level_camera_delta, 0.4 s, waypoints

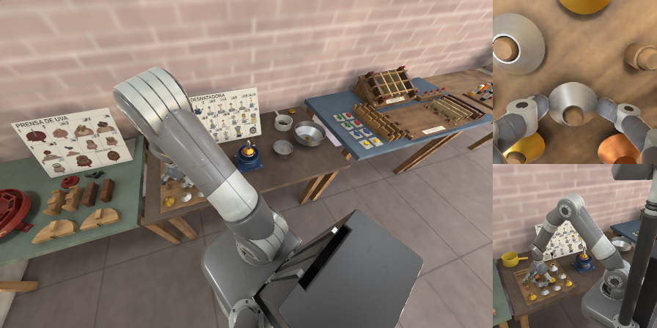R -337 768 448, -3 100 1, -90 -3 44, 51, tips 0 -40 176, 30 111 168, 0 34 178, -30 112 167. Base. Camera 792, 0 80 59, 100 0 0

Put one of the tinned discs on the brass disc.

R500496500500500501485t500507499i500492505m500492498r500487508 B500500500
